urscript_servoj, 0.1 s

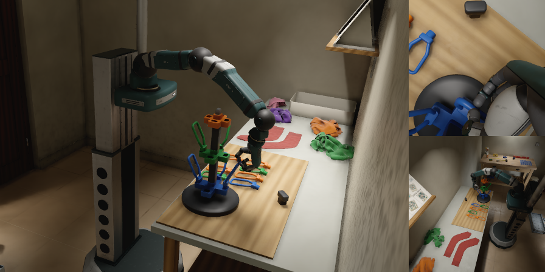R joints 21 69 53 74 -12, 583 -189 1048, -77 15 -62, 62 -5 -78, 0, tips 18 35 107, 19 55 108, 6 44 66. Torso joints 848. Base. Camera 906 -1514 1727, -31 87 -39, 93 36 7
servoj([0.3609, 1.2032, 0.9167, 1.2854, -0.2165])
rq_move(255)
set_thumb([0.018, 0.035, 0.107])
set_index([0.019, 0.055, 0.108])
set_middle([0.006, 0.044, 0.066])
set_torso([0.848])
set_base([0.000, 0.000, 0.0000])

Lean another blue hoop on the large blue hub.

servoj([0.3788, 1.2297, 0.8729, 1.3029, -0.2170])
set_thumb([0.018, 0.038, 0.105])
set_index([0.019, 0.052, 0.106])
set_middle([0.006, 0.044, 0.065])
set_base([0.000, 0.000, 0.0002])
